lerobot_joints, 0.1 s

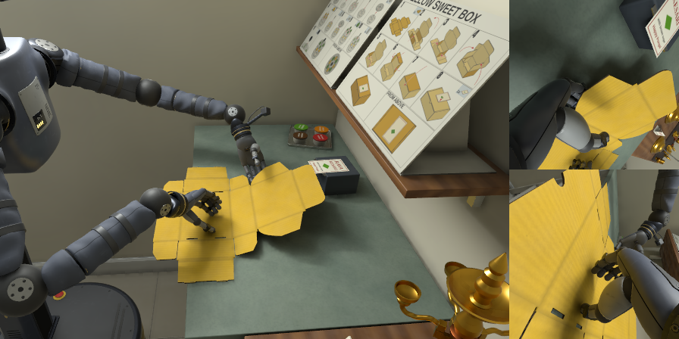R joints 22 39 -40 110 48 -43 -57, 542 -115 16, 68 0 -73, 6 100 6, 55, tips 12 11 124, 19 81 125, 4 82 125, -12 82 122, -27 84 109. L joints 61 23 -63 52 103 -52 88, 704 48 72, 7 -99 -11, -40 -13 91, 53, tips 15 -13 124, 21 -81 126, 4 -82 126, -12 -82 122, -28 -83 109. Torso joints 723. Base. Camera 534 -965 717, 12 84 -53, 99 -12 4
{"right_j1.pos": 22.3, "right_j2.pos": 39.5, "right_j3.pos": -39.9, "right_j4.pos": 110.1, "right_j5.pos": 47.6, "right_j6.pos": -42.7, "right_j7.pos": -57.3, "right_grip.pos": 57, "right_thumb_x.pos": 12.1, "right_thumb_y.pos": 11.5, "right_thumb_z.pos": 124.0, "right_index_x.pos": 18.6, "right_index_y.pos": 81.2, "right_index_z.pos": 125.3, "right_middle_x.pos": 4.2, "right_middle_y.pos": 81.7, "right_middle_z.pos": 125.4, "right_ring_x.pos": -12.4, "right_ring_y.pos": 82.3, "right_ring_z.pos": 121.7, "right_little_x.pos": -27.5, "right_little_y.pos": 84.2, "right_little_z.pos": 109.4, "left_j1.pos": 61.0, "left_j2.pos": 22.7, "left_j3.pos": -62.6, "left_j4.pos": 51.6, "left_j5.pos": 102.7, "left_j6.pos": -51.7, "left_j7.pos": 87.8, "left_grip.pos": 56, "left_thumb_x.pos": 15.3, "left_thumb_y.pos": -13.2, "left_thumb_z.pos": 124.2, "left_index_x.pos": 21.0, "left_index_y.pos": -81.2, "left_index_z.pos": 125.5, "left_middle_x.pos": 3.8, "left_middle_y.pos": -81.8, "left_middle_z.pos": 125.5, "left_ring_x.pos": -12.5, "left_ring_y.pos": -81.9, "left_ring_z.pos": 121.7, "left_little_x.pos": -27.6, "left_little_y.pos": -82.9, "left_little_z.pos": 109.3, "t1.pos": 722.5, "forward.pos": 0.0, "left.pos": 0.0, "turn_left.pos": 0.0}

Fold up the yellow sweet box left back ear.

{"right_j1.pos": 22.3, "right_j2.pos": 39.3, "right_j3.pos": -40.5, "right_j4.pos": 108.9, "right_j5.pos": 48.1, "right_j6.pos": -42.7, "right_j7.pos": -58.0, "right_grip.pos": 57, "right_thumb_x.pos": 16.6, "right_thumb_y.pos": 11.5, "right_thumb_z.pos": 125.0, "right_index_x.pos": 20.7, "right_index_y.pos": 81.5, "right_index_z.pos": 125.8, "right_middle_x.pos": 4.2, "right_middle_y.pos": 81.3, "right_middle_z.pos": 124.9, "right_ring_x.pos": -12.5, "right_ring_y.pos": 82.1, "right_ring_z.pos": 121.7, "right_little_x.pos": -27.4, "right_little_y.pos": 84.2, "right_little_z.pos": 109.4, "left_j1.pos": 55.1, "left_j2.pos": 26.3, "left_j3.pos": -57.4, "left_j4.pos": 60.2, "left_j5.pos": 104.6, "left_j6.pos": -46.3, "left_j7.pos": 75.9, "left_grip.pos": 53, "left_thumb_x.pos": 15.4, "left_thumb_y.pos": -13.2, "left_thumb_z.pos": 124.2, "left_index_x.pos": 21.0, "left_index_y.pos": -78.8, "left_index_z.pos": 125.5, "left_middle_x.pos": 3.8, "left_middle_y.pos": -78.8, "left_middle_z.pos": 124.5, "left_ring_x.pos": -12.4, "left_ring_y.pos": -80.7, "left_ring_z.pos": 121.6, "left_little_x.pos": -27.5, "left_little_y.pos": -83.6, "left_little_z.pos": 109.4, "t1.pos": 721.9, "forward.pos": 0.0, "left.pos": 0.0, "turn_left.pos": 0.0}
